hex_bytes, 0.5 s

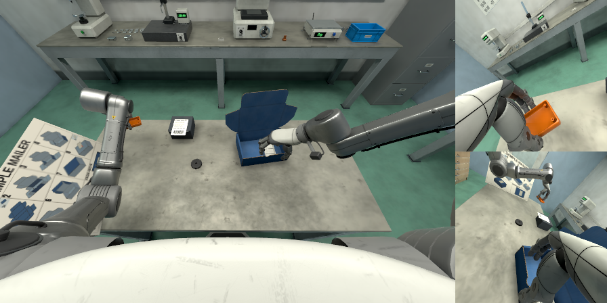R 184 520 334, 0 100 1, -90 0 43, 69, tips 12 8 134, 26 94 136, 7 93 135, -11 44 71. L -486 542 542, -2 100 1, 44 1 -90, 49, tips 12 -11 134, 26 -77 136, 7 -77 135, -11 -46 60. Base. Head 0 56. Camera 677, 0 83 56, 100 0 0

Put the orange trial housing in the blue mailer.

80080080080080080054D800800800800800800800800800800800800C21BD48117FA807936AA3800800800800800800800800800800800800800800800800800
